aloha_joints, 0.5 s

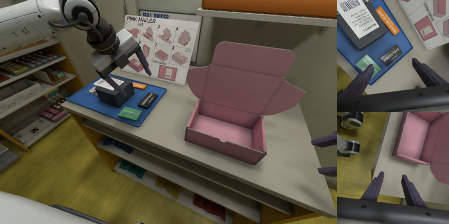R joints 83 73 -52 131 -78 98 -32, 368 -256 951, 25 18 -95, 97 0 25, 50. L joints 104 59 -87 109 -95 81 -74, 529 257 941, 43 -9 -90, 73 -55 40, 108. Torso joints 246. Base. Head 16 45. Camera 148 23 1217, 68 20 -71, 28 -96 0
[1.810, 1.032, -1.527, 1.909, -1.658, 1.414, -1.287, 0.84, 1.441, 1.269, -0.915, 2.285, -1.370, 1.705, -0.553, 0.39, 0.246, 0.000, 0.000, 0.000, 0.281, 0.787]

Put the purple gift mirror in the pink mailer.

[1.817, 1.148, -1.527, 1.609, -1.574, 1.498, -0.837, 0.85, 1.439, 1.269, -0.916, 2.286, -1.372, 1.704, -0.553, 0.39, 0.246, 0.000, 0.000, 0.000, 0.278, 0.786]
